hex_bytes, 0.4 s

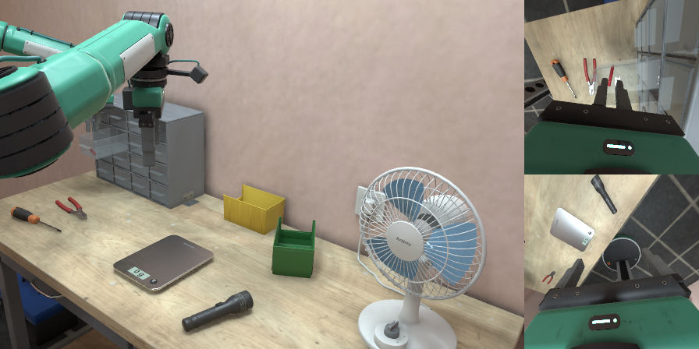R -194 304 845, 0 100 0, 13 0 -99, 110. L -531 473 1485, -16 99 5, 83 11 55, 15. Camera 713, 2 38 92, 100 -4 0

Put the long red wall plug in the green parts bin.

8018018008008008010007DC81793F7DB813807DBE
